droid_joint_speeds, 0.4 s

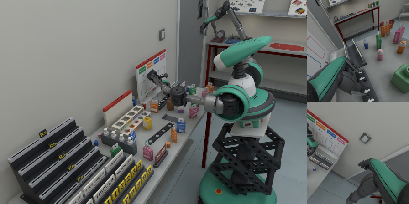R joints 163 67 -90 83 96 -110 17, 443 -399 1237, 0 0 -100, 100 0 0, 96, tips 15 -12 123, 21 106 124, 4 106 125, -13 107 122, -28 104 102. L joints 101 7 -79 43 119 -84 -48, 591 -41 853, -33 0 -94, -3 100 0, 17, tips 15 -25 124, 16 -70 125, 6 -43 72, -10 -40 63, -21 -39 57. Torso joints 136. Base. Camera -129 1293 1675, 47 -73 -51, -85 -52 -3

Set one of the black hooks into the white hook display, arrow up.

[0.00, 0.00, 0.00, 0.00, 0.00, 0.00, 0.00, 0.00, 0.000, 0.000, 0.000, 0.000, 0.000, 0.000, 0.000, 0.000, 0.000, 0.000, 0.000, 0.000, 0.000, 0.000, 0.000, 0.01, 0.01, 0.01, 0.02, 0.00, -0.01, 0.02, 0.98, 0.001, -0.003, -0.001, 0.000, 0.000, 0.000, 0.000, 0.000, -0.011, 0.000, -0.001, -0.010, 0.001, 0.000, -0.006, 0.000, 0.000, 0.000, 0.000]
